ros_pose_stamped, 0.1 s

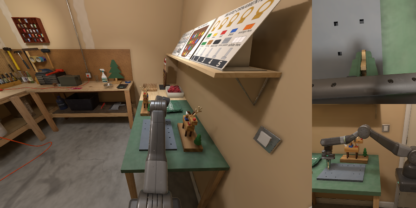R 800 -45 41, 0 28 -96, 100 1 0, 8. Base. Camera -75 -2 693, 88 -2 -47, -2 -100 0
pose: {position: {x: 0.7999, y: -0.0454, z: 0.0408}, orientation: {x: -0.696, y: -0.704, z: -0.101, w: 0.099}}
gripper: {position: 0.0076}
base: {forward: 0.0000, left: 0.0000, turn_left: 0.000}

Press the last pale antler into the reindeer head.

pose: {position: {x: 0.7995, y: -0.0452, z: 0.0408}, orientation: {x: -0.696, y: -0.704, z: -0.100, w: 0.099}}
gripper: {position: 0.0000}
